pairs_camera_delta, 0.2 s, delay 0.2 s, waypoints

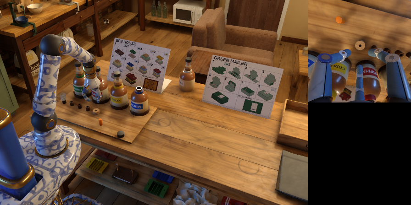R -344 -25 1687, 0 80 61, -73 -41 55, 49, tips 0 -33 146, 28 16 147, -28 16 146. Base. Camera 1118, 0 -80 -60

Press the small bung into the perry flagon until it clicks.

position x=-2 y=+51 z=+38 rotation rx=+0.0 ry=+0.1 rz=+0.0 grip=-1 thumb thumb_x=+0 thumb_y=+1 thumb_z=+0 index index_x=+0 index_y=+0 index_z=+0 middle middle_x=+1 middle_y=+0 middle_z=+0 | base forward=+0 left=+0 turn_left=+0.0
